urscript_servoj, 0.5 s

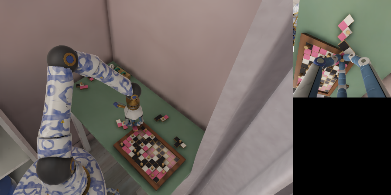R joints 1 47 -46 116 54 41 -29, 386 -252 834, 0 0 -100, 60 -80 0, 7, tips 0 -11 146, 11 6 146, -10 6 146. Torso joints 544. Base. Camera -230 -248 1784, 64 -7 -77, -7 -100 3
servoj([0.0221, 0.8189, -0.7986, 2.0230, 0.9357, 0.7151, -0.5019])
rq_move(243)
set_thumb([0.000, -0.011, 0.146])
set_index([0.011, 0.006, 0.146])
set_middle([-0.010, 0.006, 0.146])
set_torso([0.544])
set_base([0.000, 0.000, 0.0000])

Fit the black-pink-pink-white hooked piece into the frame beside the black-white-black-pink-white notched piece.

servoj([0.1654, 0.8734, -0.9352, 2.0843, 1.0636, 0.7753, -0.0566])
rq_move(255)
set_thumb([0.000, -0.004, 0.143])
set_index([0.000, 0.000, 0.140])
set_middle([0.001, -0.001, 0.140])
set_base([0.000, 0.000, -0.0002])
